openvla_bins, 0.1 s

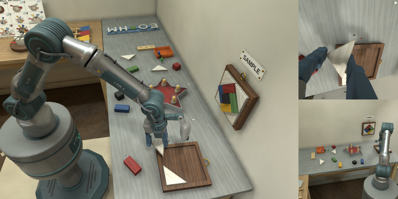R 65 191 841, 21 72 66, 96 -4 -26, 57. Base. Camera 822, 0 -70 -72

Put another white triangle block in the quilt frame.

135 136 127 134 139 152 142 128 128 128
